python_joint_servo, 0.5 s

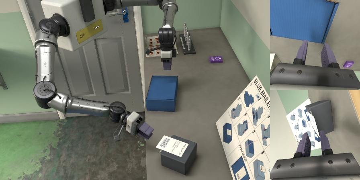R joints 54 47 -75 81 -13 -31 5, 710 -339 918, 96 2 -30, -30 7 -95, 26. L joints 95 20 -105 86 96 -77 91, 564 62 994, 0 0 -100, -44 90 0, 36. Torso joints 360. Base. Camera 1242 -997 1776, -53 61 -59, 80 59 -11
right.servo_j([0.950, 0.826, -1.306, 1.415, -0.230, -0.545, 0.084])
right.gripper.move(0.026)
left.servo_j([1.654, 0.356, -1.841, 1.508, 1.670, -1.335, 1.581])
left.gripper.move(0.036)
torso.move(0.360)
base.move(0.000, 0.000, 0.000)

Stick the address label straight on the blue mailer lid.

right.servo_j([0.820, 0.747, -1.132, 1.274, -0.638, -0.374, 0.238])
left.servo_j([1.654, 0.356, -1.841, 1.509, 1.670, -1.336, 1.582])
